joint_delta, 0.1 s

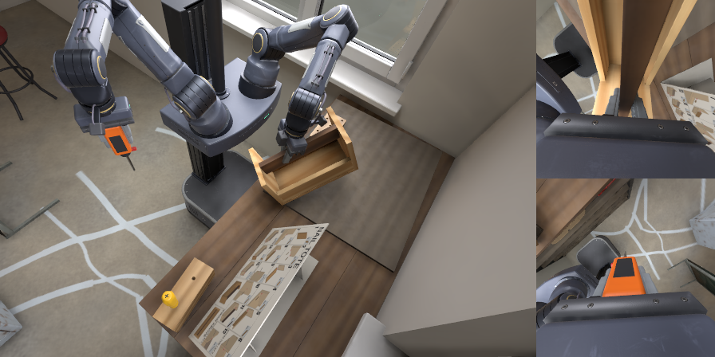R joints 4 -35 -34 101 -36 96 -11, 92 -493 356, -3 1 -100, -52 -86 1, 42. L joints -21 58 44 78 -44 76 129, 400 -152 215, -6 -9 -99, 83 -56 0, 18. Torso joints 589. Base. Camera 647 -676 970, -26 47 -84, 79 61 9

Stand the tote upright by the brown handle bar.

R501499501501499500500490 L607493539523544463427482 T501 B500500500
